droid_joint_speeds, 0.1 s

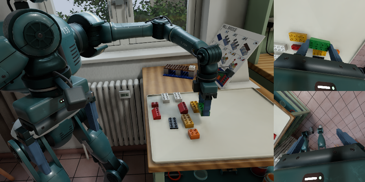R joints 78 44 -58 119 -86 115 -106, 376 -178 1075, 0 0 -100, 0 -100 0, 110. L joints 88 47 -100 83 -91 79 64, 525 285 917, 0 1 -100, 46 -89 -1, 62. Torso joints 418. Base. Camera 636 -314 1315, -50 73 -47, 84 53 -9

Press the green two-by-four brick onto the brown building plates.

[0.00, 0.01, 0.00, 0.00, 0.00, 0.00, -0.01, 0.00, 0.15, 0.57, 0.06, 0.40, 0.01, 0.15, -0.86, 0.52, 0.000, 0.000, 0.000, 0.00]
